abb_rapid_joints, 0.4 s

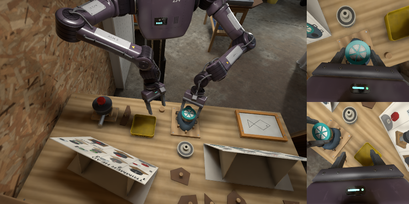R joints 99 42 -119 118 -53 -19 -45, 452 -112 200, 29 15 -94, 44 -90 0, 76. L joints 48 36 -68 101 -68 -36 -88, 471 66 132, 24 -22 -94, -68 -74 0, 77. Torso joints 898. Base. Camera 950 -258 902, -60 15 -78, 21 98 3
T_ROB_R: MoveAbsJ [98.8,41.6,-118.6,118.5,-53.2,-18.9,-45.0], vmax, fine, tool0;
T_ROB_R: g_MoveTo 76.0;
T_ROB_L: MoveAbsJ [48.4,36.4,-68.1,100.6,-67.8,-36.0,-87.8], vmax, fine, tool0;
T_ROB_L: g_MoveTo 76.8;
Set_torso [897.9];
Set_base [0.0,0.0,0.0];

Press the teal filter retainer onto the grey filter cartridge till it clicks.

T_ROB_R: MoveAbsJ [98.7,41.6,-118.6,118.4,-53.1,-18.9,-45.1], vmax, fine, tool0;
T_ROB_L: MoveAbsJ [48.5,36.2,-68.1,100.4,-68.1,-35.9,-87.7], vmax, fine, tool0;
T_ROB_L: g_MoveTo 91.8;
Set_base [-0.2,0.1,0.0];
